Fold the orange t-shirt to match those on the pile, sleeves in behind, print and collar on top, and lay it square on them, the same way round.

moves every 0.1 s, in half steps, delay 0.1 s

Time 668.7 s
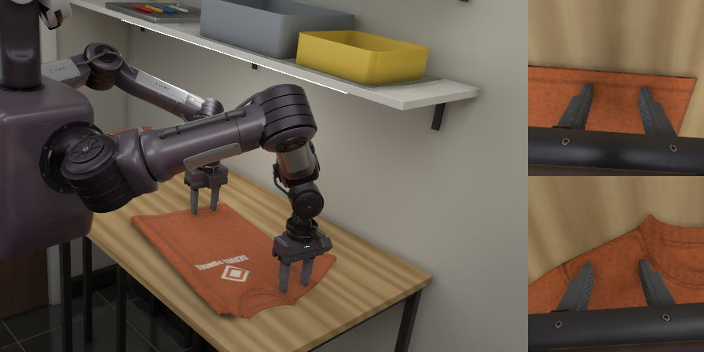C522 R536677534500600500417500444049e514563476 L477677620500600500583500556050e409578603

L494502498
R495502497 L494502498
hold
R497502498
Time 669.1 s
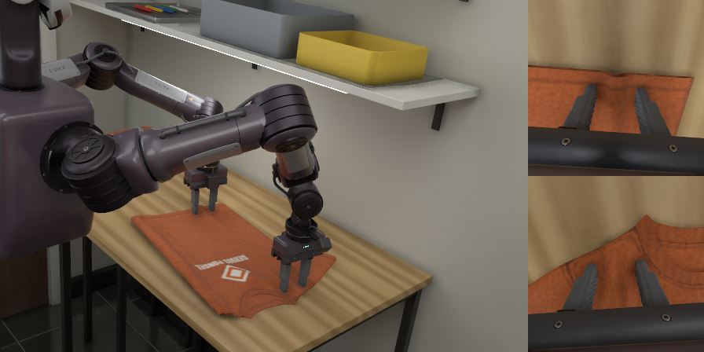C522 R535677534500600500417500444041e514563476 L477677620500600500583500556042e409578603

hold
R497502498500500500497 L495504497500500500496
R495502497500500500497
R493502495500500500495 L492502497500500500496
R493502495 L491502496
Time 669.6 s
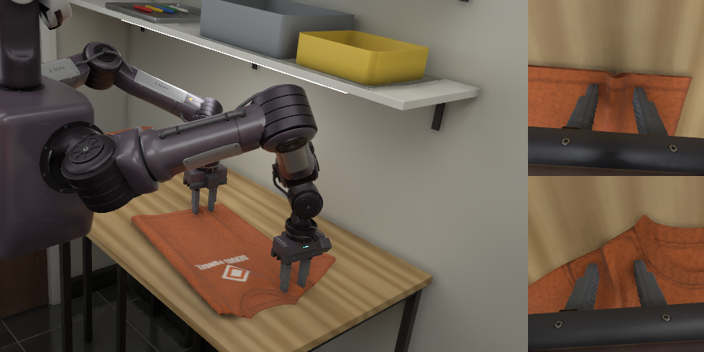C522 R535677534500600500417500444034e514563475 L477677620500600500583500556034e408578603

R493502495500500500496 L491504496500500500496
R492502494
R493502495500500500496 L492502497500500500496
R493502495 L491502496
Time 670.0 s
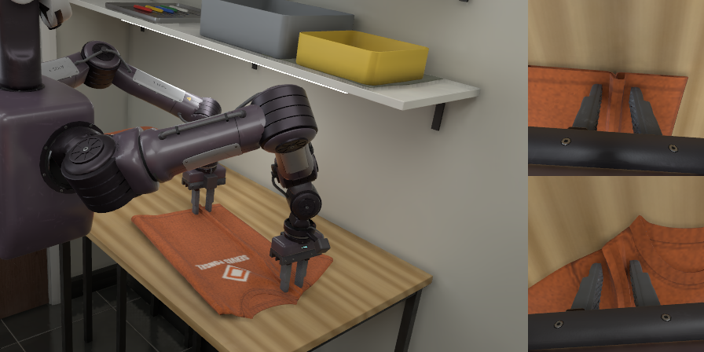C522 R534677533500600501417501444030e514562475 L476677620500600501583500556030e408578604

R493502495498500499496 L492504494498500499496
R492502494
R492502494499500502496 L492502497499500502496
R492502494 L491502496
